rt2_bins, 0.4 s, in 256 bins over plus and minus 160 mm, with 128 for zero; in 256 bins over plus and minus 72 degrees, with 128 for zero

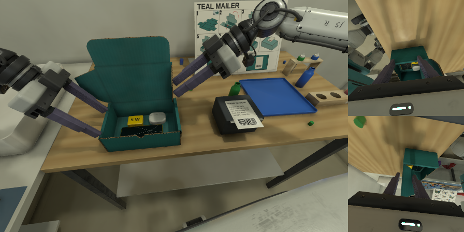R 476 -137 137, 15 75 -65, -98 20 0, 45. L 460 106 83, -10 -50 -86, 98 -19 0, 80. Base. Head -17 49. Camera 143 -23 402, 63 -19 -75, -29 -96 0

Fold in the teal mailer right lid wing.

0 132 158 128 128 128 128 195 128 128 128 128 128 128 95 128 128 128 128 128
